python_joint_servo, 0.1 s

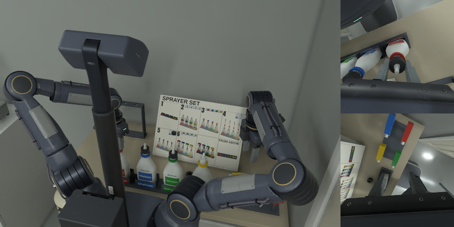R joints -72 -34 -58 109 -48 97 79, 299 -378 1138, 0 0 -100, -89 -46 0, 52. L joints 41 19 72 123 -39 68 -154, 323 152 1056, 0 0 -100, 43 90 0, 34. Torso joints 572. Base. Camera -577 -304 1891, 80 20 -57, 24 -97 -1
right.servo_j([-1.249, -0.592, -1.018, 1.896, -0.830, 1.686, 1.379])
right.gripper.move(0.052)
left.servo_j([0.722, 0.335, 1.254, 2.155, -0.672, 1.179, -2.686])
left.gripper.move(0.034)
torso.move(0.572)
base.move(0.000, 0.000, 0.000)

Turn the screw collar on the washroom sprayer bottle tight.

left.servo_j([0.720, 0.336, 1.252, 2.156, -0.673, 1.179, -2.684])
left.gripper.move(0.046)
